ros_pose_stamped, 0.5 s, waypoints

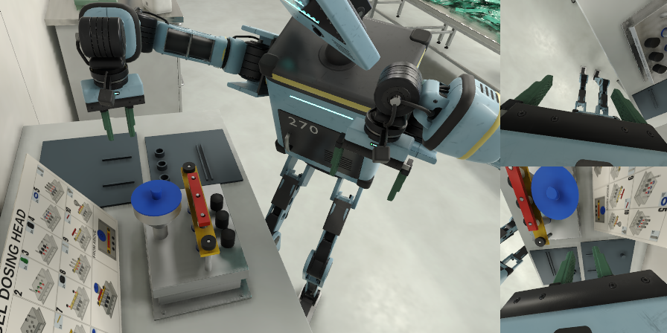R 524 -317 1117, 1 2 -100, 83 -56 -1, 33. L 361 175 1122, -1 0 -100, 0 -100 0, 110. Base. Camera 964 227 1612, -67 -34 -65, -51 85 8
right_pose: {position: {x: 0.5236, y: -0.3172, z: 1.1169}, orientation: {x: -0.884, y: -0.467, z: -0.008, w: 0.007}}
right_gripper: {position: 0.0333}
left_pose: {position: {x: 0.3611, y: 0.1755, z: 1.1225}, orientation: {x: -1.000, y: -0.001, z: 0.004, w: 0.000}}
left_gripper: {position: 0.1100}
base: {forward: 0.0000, left: 0.0000, turn_left: 0.000}

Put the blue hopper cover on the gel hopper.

right_pose: {position: {x: 0.5172, y: -0.3426, z: 1.1060}, orientation: {x: -0.884, y: -0.467, z: -0.006, w: 0.007}}
left_pose: {position: {x: 0.3613, y: 0.1755, z: 1.1221}, orientation: {x: -1.000, y: -0.001, z: 0.004, w: 0.001}}
base: {forward: -0.0001, left: 0.0001, turn_left: 0.000}
